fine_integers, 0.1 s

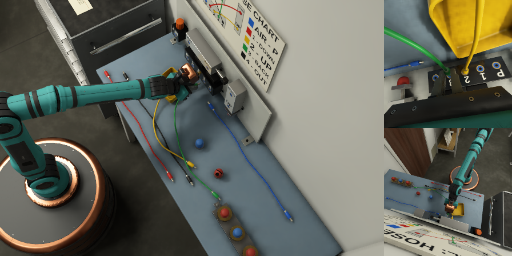R 757 -264 70, 74 -15 -66, 21 98 0, 13. Camera 160 -844 1600, 28 27 -92, 72 -69 2
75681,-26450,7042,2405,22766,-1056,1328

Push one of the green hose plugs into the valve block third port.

76146,-26559,7073,2448,22744,-1078,26
